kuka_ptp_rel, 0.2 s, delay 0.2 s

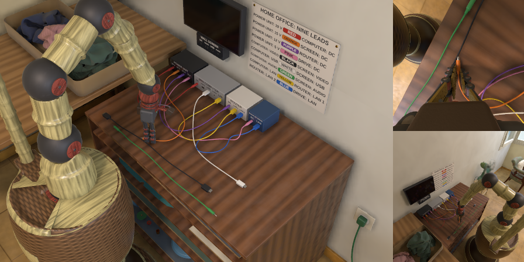R joints -13 4 53 102 9 23 -120, 423 106 721, -4 5 -100, 82 58 -1, 10. Torso joints 131. Base. Camera -301 -990 2063, 46 53 -71, 73 -68 -2

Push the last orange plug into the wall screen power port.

PTP_REL {A1 -1.50, A2 -1.90, A3 -1.24, A4 1.53, A5 -0.54, A6 1.30, A7 4.68}
GRIP(5.2)
